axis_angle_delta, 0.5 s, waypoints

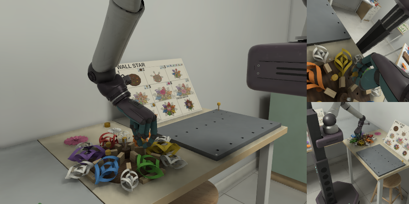R 438 176 55, 0 0 -100, -87 -49 0, 5, tips 15 36 124, 25 59 126, 6 53 125, -10 43 56, -22 42 51. Base. Camera -92 581 339, 74 -62 -24, -65 -76 -3

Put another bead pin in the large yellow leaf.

position: 0.0 0.1 -0.7; rotation: 0.03 0.37 0.93 0.2; gripper: 0.0; thumb: 0.3 1.2 -0.4; index: -0.3 -1.2 -0.4; middle: 0.0 -0.1 0.0; ring: 0.0 -0.1 0.0; little: 0.1 -0.1 0.1
base: 0.0 0.0 0.0
